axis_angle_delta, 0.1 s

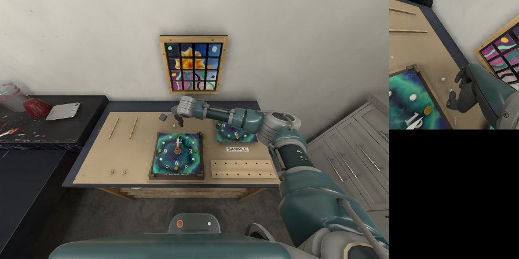R 586 89 892, 0 0 -100, 88 47 0, 15, tips 17 25 106, 17 67 107, 7 43 74, -10 40 66, -21 39 60. Base. Head 0 54. Camera 128 -2 1454, 59 0 -81, 0 -100 0

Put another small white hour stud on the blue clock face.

position: 1.3 -0.7 -1.7; rotation: 0.07 0.01 1.00 7.5; gripper: 1.4; thumb: 0.0 0.1 -0.1; index: 0.0 0.2 0.0; middle: 0.0 0.0 0.0; ring: 0.0 0.0 0.0; little: 0.1 0.0 0.0
